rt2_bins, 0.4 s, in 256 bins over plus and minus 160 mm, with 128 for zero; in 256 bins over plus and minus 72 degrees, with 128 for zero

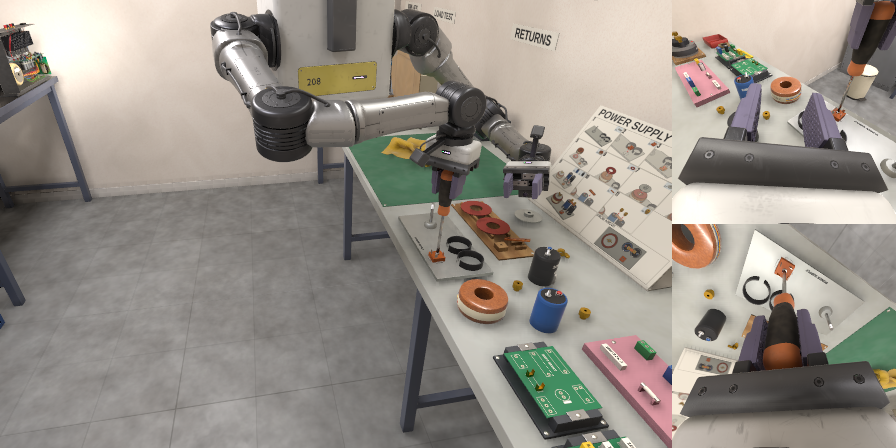R 453 91 1040, 0 1 -100, -88 -47 -1, 29. L 476 271 1016, 61 -79 -1, -78 -60 -21, 46. Base. Camera 1089 -418 1429, -79 32 -52, 38 92 0

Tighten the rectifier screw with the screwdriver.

0 129 128 129 128 129 113 254 128 128 128 128 128 128 129 128 128 128
